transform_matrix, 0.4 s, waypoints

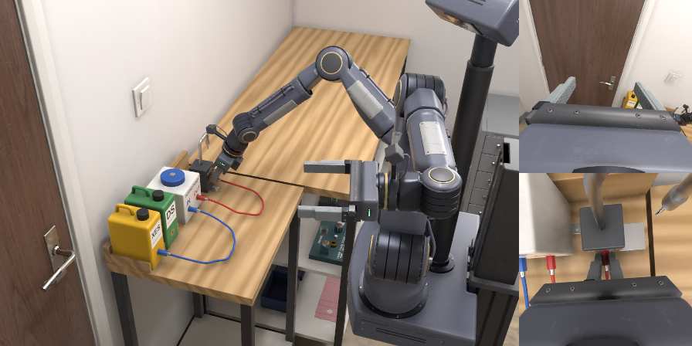R 657 -223 49, 47 0 -88, 0 -100 0, 13. L 230 355 496, 98 17 -7, 17 -98 9, 110. Base. Camera 45 1180 1103, 26 -78 -56, -95 -32 0
right matrix: 0.882 -0.001 0.470 0.657 0.001 -1.000 -0.003 -0.223 0.470 0.003 -0.882 0.049; gripper: 0.013
left matrix: 0.053 0.174 0.983 0.230 0.102 -0.980 0.168 0.355 0.993 0.091 -0.070 0.496; gripper: 0.110
base: 0.000 0.000 0.000

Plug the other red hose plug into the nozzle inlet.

right matrix: 0.880 0.001 0.475 0.655 0.001 -1.000 0.000 -0.222 0.475 0.001 -0.880 0.047; gripper: 0.000
left matrix: 0.053 0.174 0.983 0.231 0.103 -0.980 0.168 0.355 0.993 0.092 -0.069 0.496
